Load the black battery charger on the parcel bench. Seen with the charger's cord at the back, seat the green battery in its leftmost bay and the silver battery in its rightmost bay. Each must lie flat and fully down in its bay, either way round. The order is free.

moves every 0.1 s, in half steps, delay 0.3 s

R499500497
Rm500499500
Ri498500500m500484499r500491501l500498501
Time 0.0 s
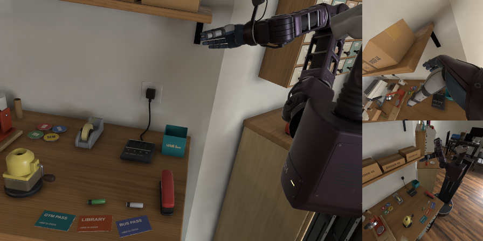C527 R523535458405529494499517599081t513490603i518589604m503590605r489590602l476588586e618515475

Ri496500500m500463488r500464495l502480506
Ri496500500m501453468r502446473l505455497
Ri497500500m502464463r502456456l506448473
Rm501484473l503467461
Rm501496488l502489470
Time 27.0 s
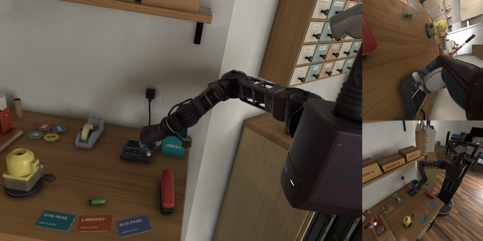C527 R490635457486589543405500470004t513526604i514548605m505537555r492535549l482534545e561580496

R498518549502536501500e495504497
R498520532502526501500e493508496
R500518514500514500500e495506497
R502508504500506500500e497502498
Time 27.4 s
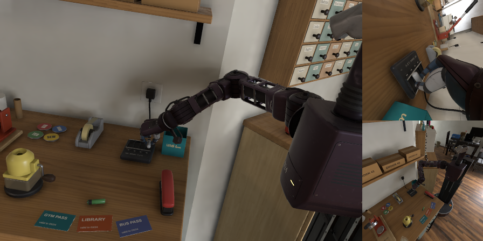C527 R490637472499589545400500498004t513526604i514548605m505537555r492535549l482534545e563580497

hold
hold
R499498497
hold
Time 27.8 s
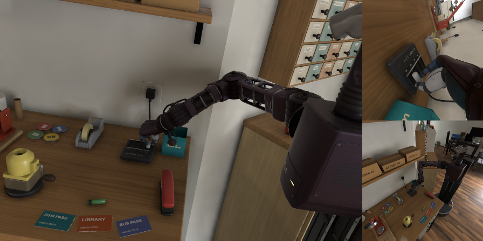C527 R490640475504589545400500508004t513526604i514548605m505537555r492535549l482534545e562581496

R499502497500504500500
R499504497500508500500
R499508497
R501510498
hold
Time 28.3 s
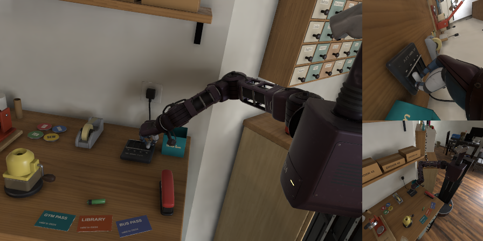C527 R490640475504589545400500510004t513526604i514548605m505537555r492535549l482534545e561581496

R501502498t502507498
hold
hold
Rt501506499
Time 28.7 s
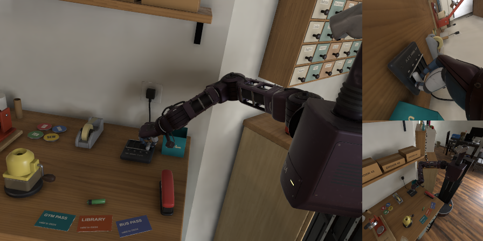C527 R489642475505589545401500511004t513526604i514548605m505537555r492535549l482534545e560582495

Rt500503499i500497499
R501498498t499500500i500501500
Rt500498500i500503500
Rt500496500i500504500
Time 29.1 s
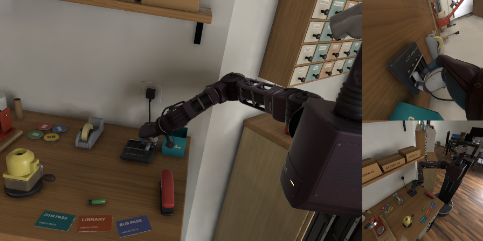C527 R489642475505589545401500511004t514526604i514548605m505537555r492535549l482534545e560582495

Rt500489500i500513500m500500502r500500502l500500501
R501498498t499491500i499512500l500499503
R501490498
R501480496500498500500m500500505r500500502l501499503
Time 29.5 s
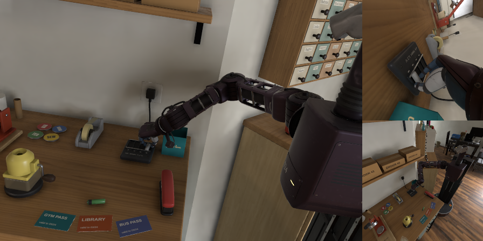C527 R489642475505589545401500511009t513523604i513552605m505537555r492535549l482534545e560582495

R498472489500490500500
R495468479502480501500r500500502
R490468464502468501500m500500502r500500502l500500502
R486474452502462501500
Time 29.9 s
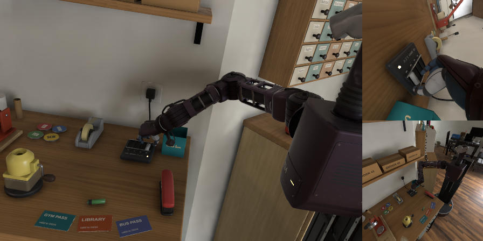C527 R489639475505589545401500510022t512515604i513563605m505537560r492535552l482533548e561582495

R485482444500458500500l500500501
R481490442500458500500r500499501
R481496442502456501500
R481498442502458501500
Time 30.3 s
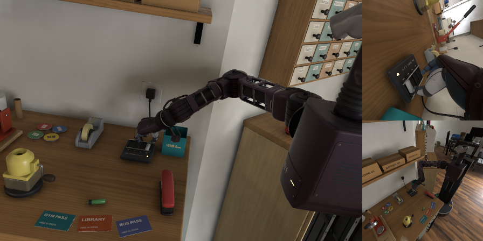C527 R487634468494589545401500488022t512515604i513563605m505537562r492535554l482533550e561580496

R483500440499458502500e484494492
R481500442499458502500
R481500442500456500500
R481498442502458501500
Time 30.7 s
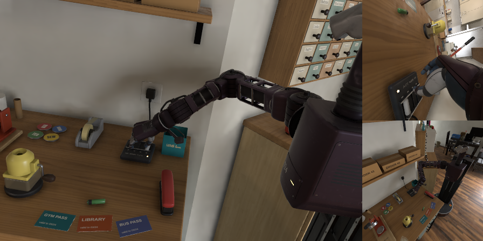C527 R482633456481588542409500460022t512515604i513563605m505537562r492534555l482533550e559580494

R481498439502458501500
R481500442499458502500
R481500442500456500500
R480498443500458500500
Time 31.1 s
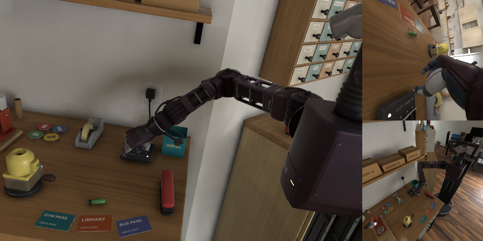C527 R478633444469588535424499435022t512515604i513563605m505537562r492534555l482533550e554579492

R480498441502458501500
R480500443501458503500
R481502442500456500500e462480467
R480500443500458500500e460480463
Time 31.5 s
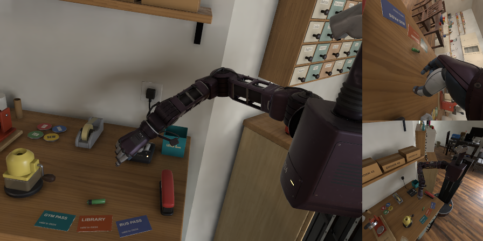C527 R473633433460588525447499415022t512515604i513563605m505537562r492534555l482533550e549577488

R480502443502458501500
R482508444501458503500
R481512446501456503500
R483518447500456500500
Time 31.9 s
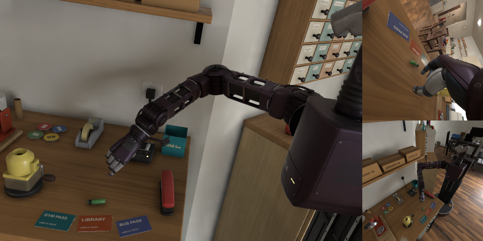C527 R469633421454588512474500404022t512515604i513563605m505537562r492534555l482533550e541574482

R487522455500456500500
R492524466501458503500
R493522478501466503500
R496518485502476501500
